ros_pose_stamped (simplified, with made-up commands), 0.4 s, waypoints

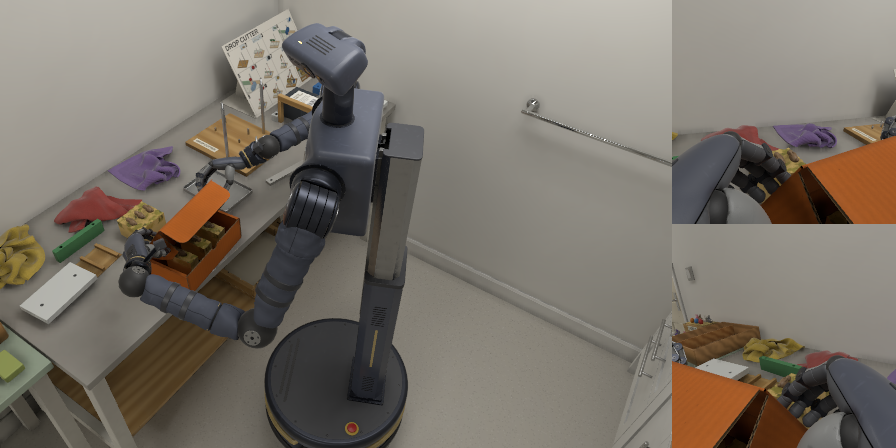R 435 -124 167, 25 73 -63, 95 -7 30, 45, tips 16 17 124, 21 77 125, 4 77 125, -13 77 122, -27 78 110. L 509 106 167, -22 -73 -64, -81 50 -29, 46, tips 16 -16 125, 21 -77 126, 4 -77 125, -12 -77 122, -27 -79 109. Base. Camera -74 1093 1312, 7 -71 -70, -99 -14 4
right_pose: {position: {x: 0.4350, y: -0.1238, z: 0.1669}, orientation: {x: -0.620, y: -0.658, z: -0.390, w: 0.176}}
right_gripper: {position: 0.0453}
right_thumb: {thumb_x: 0.0155, thumb_y: 0.0167, thumb_z: 0.1243}
right_index: {index_x: 0.0210, index_y: 0.0766, index_z: 0.1253}
right_middle: {middle_x: 0.0040, middle_y: 0.0774, middle_z: 0.1248}
right_ring: {ring_x: -0.0126, ring_y: 0.0765, ring_z: 0.1217}
right_little: {little_x: -0.0272, little_y: 0.0784, little_z: 0.1096}
left_pose: {position: {x: 0.5092, y: 0.1061, z: 0.1666}, orientation: {x: 0.387, y: -0.819, z: 0.313, w: 0.285}}
left_gripper: {position: 0.0457}
left_thumb: {thumb_x: 0.0158, thumb_y: -0.0163, thumb_z: 0.1247}
left_index: {index_x: 0.0210, index_y: -0.0767, index_z: 0.1255}
left_middle: {middle_x: 0.0042, middle_y: -0.0773, middle_z: 0.1254}
left_ring: {ring_x: -0.0124, ring_y: -0.0769, ring_z: 0.1217}
left_little: {little_x: -0.0275, little_y: -0.0791, little_z: 0.1090}
base: {forward: 0.0000, left: 0.0000, turn_left: 0.000}

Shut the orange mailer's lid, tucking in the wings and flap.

right_pose: {position: {x: 0.4330, y: -0.1229, z: 0.1585}, orientation: {x: -0.611, y: -0.666, z: -0.399, w: 0.153}}
right_gripper: {position: 0.0429}
right_thumb: {thumb_x: 0.0156, thumb_y: 0.0173, thumb_z: 0.1244}
right_index: {index_x: 0.0209, index_y: 0.0756, index_z: 0.1250}
right_middle: {middle_x: 0.0038, middle_y: 0.0755, middle_z: 0.1249}
right_little: {little_x: -0.0272, little_y: 0.0785, little_z: 0.1096}
left_pose: {position: {x: 0.5059, y: 0.1072, z: 0.1592}, orientation: {x: 0.376, y: -0.823, z: 0.332, w: 0.268}}
left_gripper: {position: 0.0413}
left_thumb: {thumb_x: 0.0155, thumb_y: -0.0197, thumb_z: 0.1238}
left_index: {index_x: 0.0211, index_y: -0.0756, index_z: 0.1255}
left_middle: {middle_x: 0.0041, middle_y: -0.0760, middle_z: 0.1254}
left_ring: {ring_x: -0.0125, ring_y: -0.0767, ring_z: 0.1217}
left_little: {little_x: -0.0273, little_y: -0.0792, little_z: 0.1091}
